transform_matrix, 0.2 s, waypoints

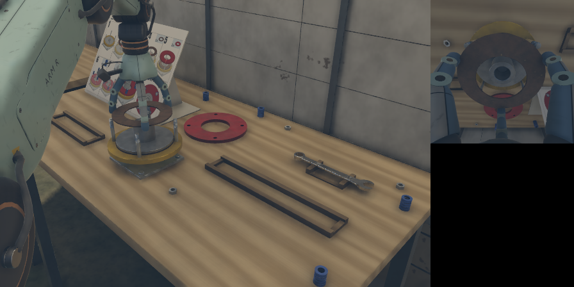R 618 243 138, 0 0 -100, 79 61 0, 142, tips 0 -81 147, 69 37 147, -69 37 147. Base. Camera -141 -288 544, 80 35 -48, 40 -92 0
matrix: -0.611 0.792 0.000 0.618 0.792 0.611 -0.001 0.243 -0.001 -0.001 -1.000 0.138; gripper: 0.142; thumb: 0.000 -0.081 0.147; index: 0.069 0.037 0.147; middle: -0.069 0.037 0.147
base: 0.000 0.000 0.000

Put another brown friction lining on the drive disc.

matrix: -0.611 0.792 0.000 0.617 0.792 0.611 -0.002 0.242 -0.001 -0.001 -1.000 0.138; gripper: 0.128; thumb: 0.000 -0.068 0.150; index: 0.056 0.028 0.151; middle: -0.055 0.027 0.151
